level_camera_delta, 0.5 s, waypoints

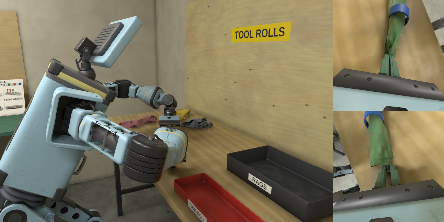R 8 485 1029, -2 75 66, 100 -1 4, 13. L 3 472 1313, -5 82 -58, -100 0 8, 3. Base. Camera 501, -1 24 97, 100 2 0

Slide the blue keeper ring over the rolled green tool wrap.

R500500500500500500494 L500508499500500500501 B500500500
